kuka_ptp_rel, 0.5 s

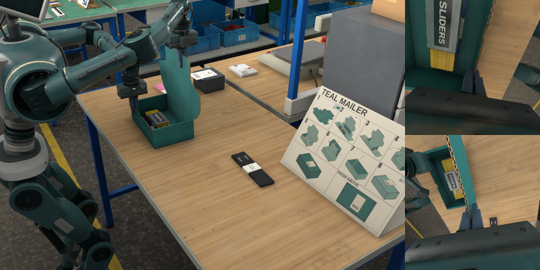R joints 107 8 -96 55 106 -98 -43, 559 -49 278, -1 -1 -100, 100 1 -1, 3. L joints 82 30 -96 110 81 -83 -9, 394 74 66, 0 -1 -100, -100 0 0, 3. Torso joints 427. Base. Camera 4 -1345 849, 37 76 -53, 89 -45 -1

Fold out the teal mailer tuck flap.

R: PTP_REL {A1 5.94, A2 13.01, A3 -5.24, A4 36.96, A5 -19.30, A6 19.85, A7 24.73}
R: GRIP(0.6)
L: PTP_REL {A1 -0.66, A2 -0.23, A3 -0.40, A4 -0.66, A5 -0.65, A6 0.54, A7 -0.29}
L: GRIP(0.2)
